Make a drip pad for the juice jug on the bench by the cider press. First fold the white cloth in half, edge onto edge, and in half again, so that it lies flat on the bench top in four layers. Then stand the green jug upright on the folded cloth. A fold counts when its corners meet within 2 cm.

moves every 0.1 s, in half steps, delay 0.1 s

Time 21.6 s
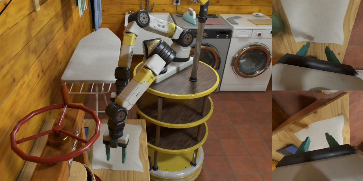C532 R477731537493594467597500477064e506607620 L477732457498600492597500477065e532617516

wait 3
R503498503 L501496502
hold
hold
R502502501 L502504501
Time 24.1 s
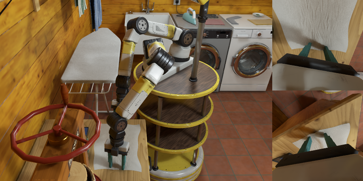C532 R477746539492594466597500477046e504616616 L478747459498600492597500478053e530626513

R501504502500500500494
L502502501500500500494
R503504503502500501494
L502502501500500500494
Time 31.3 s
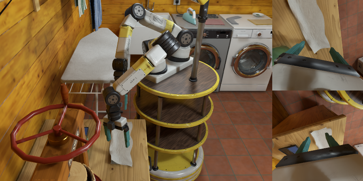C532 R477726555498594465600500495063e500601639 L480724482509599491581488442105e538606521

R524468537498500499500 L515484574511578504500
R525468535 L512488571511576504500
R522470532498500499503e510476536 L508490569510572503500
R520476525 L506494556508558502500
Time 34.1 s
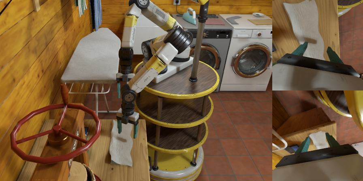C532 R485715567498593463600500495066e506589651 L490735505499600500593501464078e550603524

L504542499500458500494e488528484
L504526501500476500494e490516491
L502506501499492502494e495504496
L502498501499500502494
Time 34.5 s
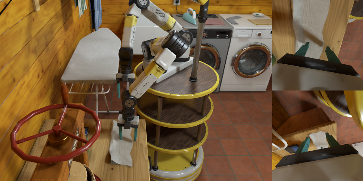C532 R485715567498593463600500495066e506589651 L491742504498600500599502488066e547607521

L502498501500502500494
L502500501500500500494
L502500501500500500494
L502498501500500500494
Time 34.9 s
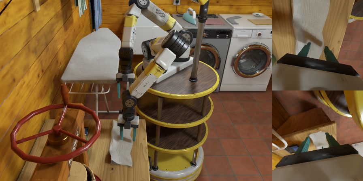C532 R485715567498593463600500495066e506589651 L491742505498600500599502488054e547607521

L502498501500500500494
L502498501500500500494
L500500500500500500495
L498502501
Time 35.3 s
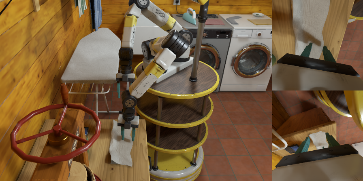C532 R485715567498593463600500495066e506589651 L491742505498600500599502488043e547607521

L496506501
L498508499
L500508500
L502508501
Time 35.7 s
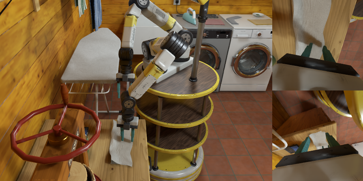C532 R485715567498593463600500495066e506589651 L490744504498600500599502488043e546609521

L502508501
L502508501
L502510501
L502510501
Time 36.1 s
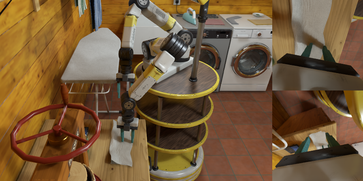C532 R485715567498593463600500495066e506589651 L490746505498600500599502488043e545610520

L502508501
L502506501
hold
L502504501
hold
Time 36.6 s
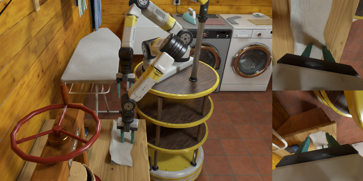C532 R485715567498593463600500495066e506589651 L490747505499600500599501488043e545611519

hold
L502504501500500500505
L502504501500500500510
L500504500
L498504501499500502514
L496504501
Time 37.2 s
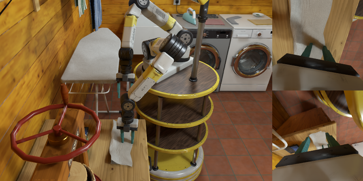C532 R485715567498593463600500495066e506589651 L490747504499600500599501488043e544611519

L493504502500500500519
L493504502
L498504501
L495504503
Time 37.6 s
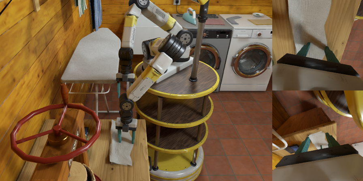C532 R485715567498593463600500495066e506589651 L489747504500600500599500488062e543611519

L495504503
hold
hold
L499504502501500502504
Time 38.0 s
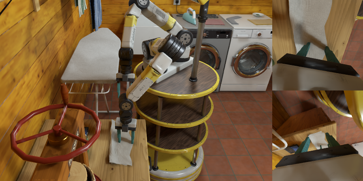C532 R485715567498593463600500495066e506589651 L488747505500600500599500488062e543611519

hold
hold
hold
L499504502500502500505
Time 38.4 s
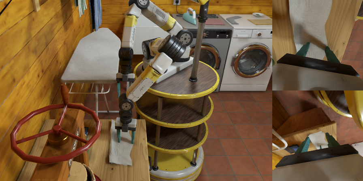C532 R485715567498593463600500495066e506589651 L488747505499600500599501488066e543611519

L499504504500504500500
L499504504499504502500
L499504504499504502500
L496504505502506501500
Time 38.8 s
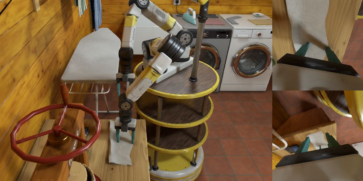C532 R485715567498593463600500495066e506589651 L487747505499600500599501486070e542611519

hold
L499502502
L501492502499500502500
L501478502499502502500
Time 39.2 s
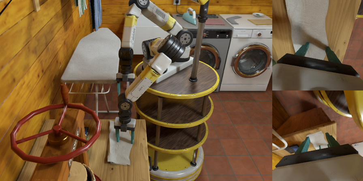C532 R485715567498593463600500495066e506589651 L487747505499600500599501484070e542611519

L502458501500510500500
L502444501500522500507
L498448501500540500500
L496458501500558500515
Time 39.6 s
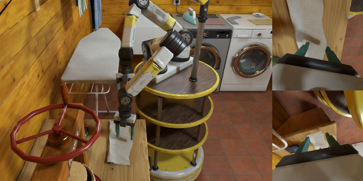C532 R485715567498593463600500495066e506589651 L486737505499600500594501467077e545605522

L494466500500572500500
L494468500500578500508
L494468500500580500500
L494468500500582500508
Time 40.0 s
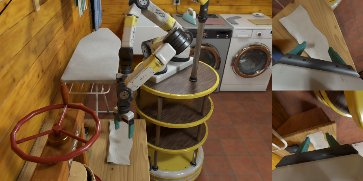C532 R485715567498593463600500495066e506589651 L485730505499600500567501426093e549604523

L494468500500580500500
L494470500500574500504
L494476500498558499500
L496482501498542499500
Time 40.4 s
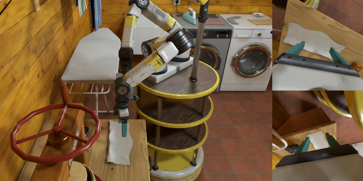C532 R485715567498593463600500495066e506589651 L483724505500600500517500401105e552604524

L500490500500524500500
hold
hold
hold
L504524501
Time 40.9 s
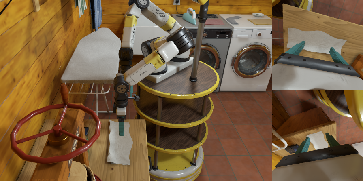C532 R485715567498593463600500495066e506589651 L483722505500600500502500400105e553604524

L506548502
L506562502e494546477
L508566500500498500500
L508564500
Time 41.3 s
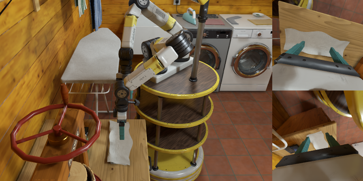C532 R485715567498593463600500495066e506589651 L483733505500600500502500400105e552613520

L508556500
L506542502
L504530501
L502524501
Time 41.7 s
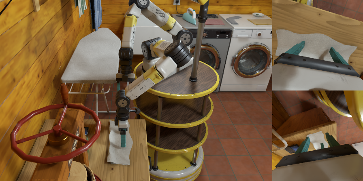C532 R485715567498593463600500495066e506589651 L484744505500600500503500400105e551618518

L502520501
L502510501
L502506501
hold
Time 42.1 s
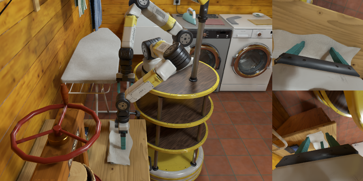C532 R485715567498593463600500495066e506589651 L484747505500600500503500400105e550621517

hold
L503506511500482500500
L504506520500462500500
L503506526500456500500
L503506526499454502500
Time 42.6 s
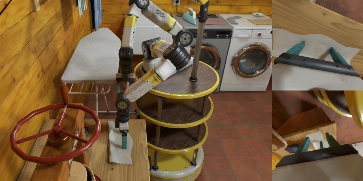C532 R485715567498593463600500495066e506589651 L485747508500600500520500402105e549620517

L503506526499454502500
L504506528500454500500
L502506528500454500500
L501506525500454500500
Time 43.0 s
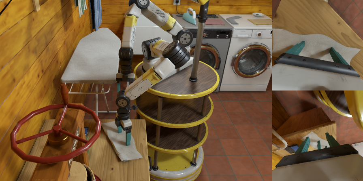C532 R485715567498593463600500495066e506589651 L485747513500600500551500414105e548618517

L499506525500454500500
L499506525500454500500
L499506523500454500500
L499506523500454500500
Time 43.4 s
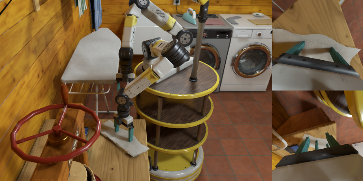C532 R485715567498593463600500495066e506589651 L484747517500600500574500433105e547617517

L497506522500452500500
L497506522500452500500
L495506522500454500500
L496506520500454500500
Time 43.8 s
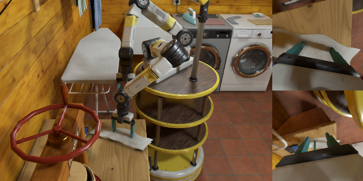C532 R485715567498593463600500495066e506589651 L483747522500600500594500465105e546618517

L497506518500456500500
R501500496500500500497 L497502516500460500490
R500508479498500501497 L499480510500478500490
R502518461494502500500 L499452502502496501490
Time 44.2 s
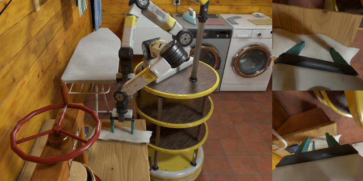C532 R485715567498593463600500495066e506589651 L482747525500600500600500492105e545618517

R500524452491502501500 L503432484506504500500e525458520
R499524449491502501500 L504426468513506500500e534470519
R499524448493502502500 L503432442521504498465e535498509
R499524448493502502500 L502438425528502496500e526526496
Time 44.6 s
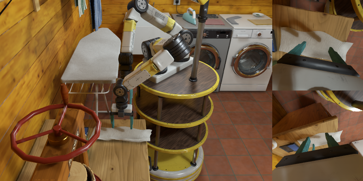C532 R484720557497591458600500493063e504594644 L482735522500600504600500492095e550610521

R499526448491502501500 L501442421532500497500
R497524449491502501497 L500444425530500499500
R498522451491502501500 L502454438525500499500
R500518458494502500500 L503468457519500500500
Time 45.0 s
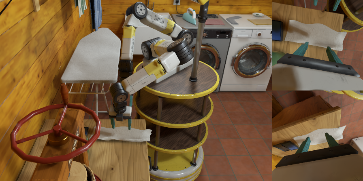C532 R484726545496588453600500492063e502601635 L482722505502597526600500491065e553617519

R501510477 L503482478509500499500
hold
hold
hold
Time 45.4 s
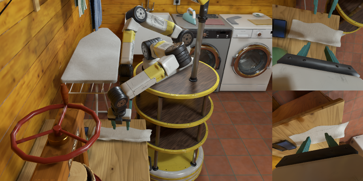C532 R484728540496587451600500491060e502604631 L482717499503594534600500491060e551620517

hold
hold
R499514489 L500522513
R498528479 L498544527
R498538472 L498556535
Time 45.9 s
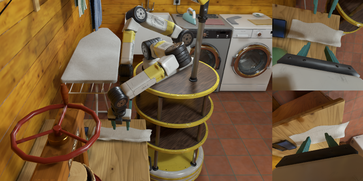C532 R483730538496587451600500491060e501607628 L482721501503594534600500491060e551622517

R499540470 L500560535
R499538475 L501562538
R500530479 L499560537
R499522489 L499550529e481510494
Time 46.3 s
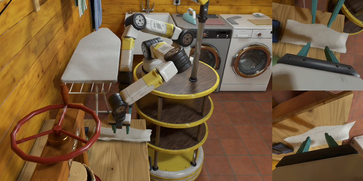C532 R483738532496587451600500491060e501614623 L481732508503594534600500491060e551626516

R499518496 L500540521e481506494
R502518501 L501530511e489512495
R504518501 L501526504
R502516501 L502524501
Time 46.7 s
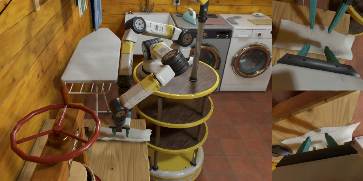C532 R482744531496587451600500491060e500618621 L481743513503594534600500491060e547629514

R500516500 L502522501
L502512501
hold
hold
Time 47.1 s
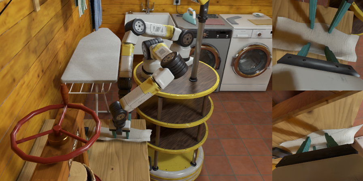C532 R482746531496587450600500491060e500620620 L481746513503594534600500491060e547631514

R504502501500500500494 L502502501500500500494
hold
hold
R501504502500500500494
hold
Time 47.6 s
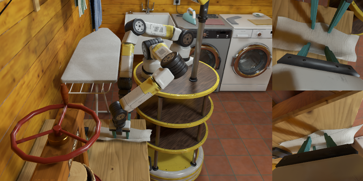C532 R482746531496587450600500491048e500620620 L481746513503594534600500491054e547631514

R501502502500500500494 L502502501500500500494
hold
R503504503500500500494 L501502502500500500494
hold
